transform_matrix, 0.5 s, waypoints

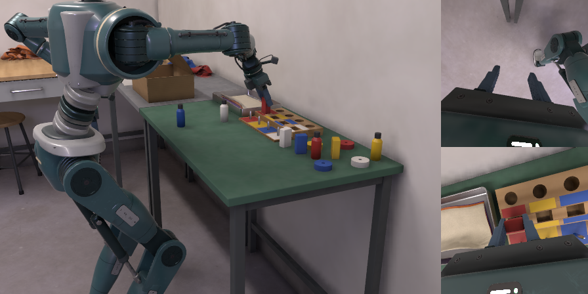R 640 -37 849, 42 -7 -91, -18 -98 -1, 34. L 128 396 702, 8 -3 -100, -31 -95 1, 60. Base. Camera -447 -1420 1305, 51 79 -34, 84 -54 -1
right matrix: 0.889 -0.182 0.420 0.640 -0.169 -0.983 -0.068 -0.037 0.425 -0.010 -0.905 0.849; gripper: 0.034
left matrix: 0.948 -0.307 0.082 0.128 -0.306 -0.952 -0.032 0.396 0.088 0.005 -0.996 0.702; gripper: 0.060
base: 0.000 0.000 0.000

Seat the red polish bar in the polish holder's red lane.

right matrix: 0.889 -0.182 0.420 0.640 -0.169 -0.983 -0.068 -0.037 0.425 -0.011 -0.905 0.837; gripper: 0.029
